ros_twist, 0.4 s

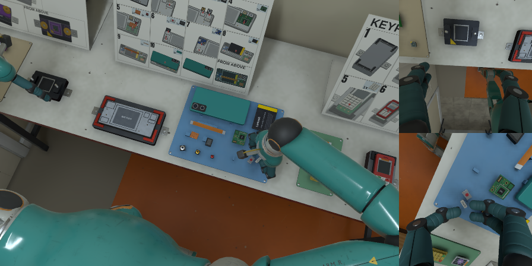R 413 -250 882, 4 9 -100, 83 55 8, 13, tips 0 -16 130, 12 14 131, -12 14 131. L 380 393 990, 1 -1 -100, 0 -100 1, 126, tips 0 75 145, 12 -74 147, -12 -74 147. Base. Camera 134 -175 1794, 31 10 -94, 29 -96 -1

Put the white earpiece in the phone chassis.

right_twist: {linear: {x: 0.003, y: 0.001, z: -0.006}, angular: {x: -0.16, y: 0.08, z: 0.21}}
right_gripper: {position: 0.013}
right_thumb: {thumb_x: 0.000, thumb_y: 0.000, thumb_z: 0.000}
right_index: {index_x: 0.000, index_y: 0.000, index_z: 0.000}
right_middle: {middle_x: 0.000, middle_y: 0.000, middle_z: 0.000}
left_twist: {linear: {x: 0.000, y: 0.000, z: 0.000}, angular: {x: 0.00, y: 0.00, z: 0.00}}
left_gripper: {position: 0.126}
left_thumb: {thumb_x: 0.000, thumb_y: 0.000, thumb_z: 0.000}
left_index: {index_x: 0.000, index_y: 0.000, index_z: 0.000}
left_middle: {middle_x: 0.000, middle_y: 0.000, middle_z: 0.000}
cmd_vel: {linear: {x: 0.000, y: 0.000}, angular: {z: 0.000}}
